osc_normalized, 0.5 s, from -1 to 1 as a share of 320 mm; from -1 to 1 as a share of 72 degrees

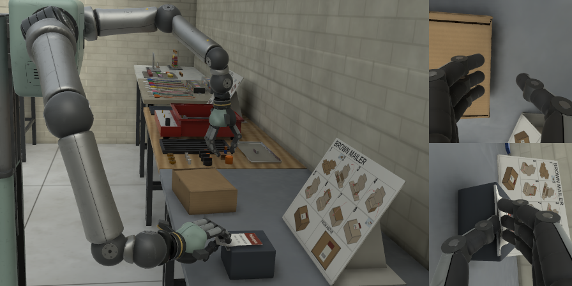R 490 -485 884, 76 62 -21, 26 0 97, 0, tips 0 -7 144, 23 6 146, 0 7 147, -23 8 146. L 607 73 961, 10 2 -100, 99 12 10, 40, tips 0 29 146, 23 -28 147, 0 -28 147, -23 -28 147. Base. Camera 252 -1630 1415, 18 95 -24, 98 -17 5

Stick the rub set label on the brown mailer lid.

[0.002, -0.004, 0.149, -0.002, 0.097, -0.004, 1.00, 0.000, -0.001, 0.004, 0.000, 0.000, 0.000, 0.000, -0.004, -0.002, 0.000, 0.000, 0.000, 0.000, 0.000, 0.000, 0.000, 0.000, 0.000, 0.37, 0.000, 0.000, 0.000, 0.000, 0.000, 0.000, 0.000, 0.000, 0.000, 0.000, 0.000, 0.000, 0.000, 0.000, 0.000]
